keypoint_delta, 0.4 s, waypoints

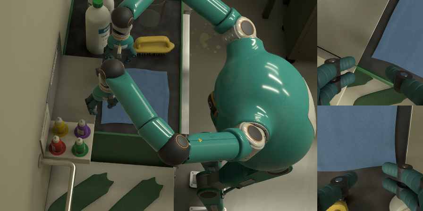R 7 1508 1133, -1 100 0, -100 -1 -1, 32, tips 0 -25 145, 12 24 147, -12 24 147. L -42 1482 912, -12 99 5, 93 9 36, 39, tips 0 29 146, 12 -27 147, -12 -28 147. Base. Camera 1563, 9 84 53, 99 -10 0

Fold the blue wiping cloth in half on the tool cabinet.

R477520491505500501496499500t500500500i500500500m500500500 L508540524527497469527507509t500499500i500501500m500500500 B499500500
